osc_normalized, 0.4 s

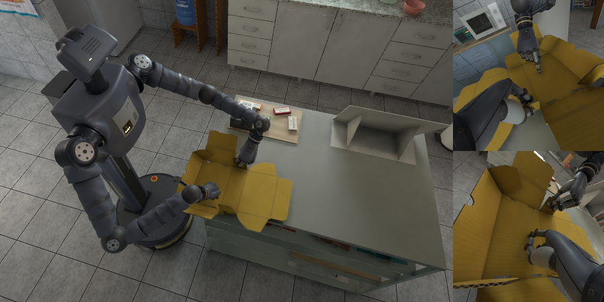R 465 -97 885, -3 -5 -100, 42 91 -6, 0, tips 33 78 95, 29 110 121, 6 40 64, -10 38 59, -22 37 54. L 553 103 922, -31 0 -95, 0 100 0, 0, tips 16 -42 124, 25 -53 125, 7 -54 124, -10 -41 58, -22 -41 53. Base. Camera 678 -565 2002, -15 54 -83, 96 27 1

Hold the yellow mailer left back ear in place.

[0.000, 0.000, 0.000, 0.000, 0.000, 0.000, 1.00, 0.000, 0.000, 0.000, 0.000, 0.000, 0.000, 0.000, 0.000, 0.000, 0.000, 0.000, 0.000, 0.000, 0.000, 0.000, -0.111, -0.003, 0.029, -0.001, -0.338, 0.002, 1.00, 0.000, 0.000, 0.000, 0.000, 0.000, 0.000, 0.000, 0.000, 0.000, 0.001, -0.005, -0.009, -0.002, -0.005, -0.011, 0.000, 0.000, 0.000]
